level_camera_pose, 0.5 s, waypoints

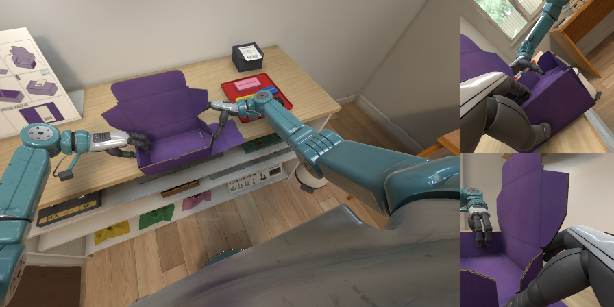R -93 495 429, -65 61 -45, -75 -44 49, 90, tips 25 -5 124, 21 100 125, 4 100 125. L -294 495 315, 32 93 15, -85 36 -40, 17, tips 16 -39 122, 21 -69 125, 4 -73 124. Base. Camera 528, 0 84 54, 100 0 0
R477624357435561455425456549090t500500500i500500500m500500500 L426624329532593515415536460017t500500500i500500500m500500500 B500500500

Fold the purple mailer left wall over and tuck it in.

R477627356435562456424455547096t485487495i501497501 L427624329537591517417541461000t501482494i499512497m500505499
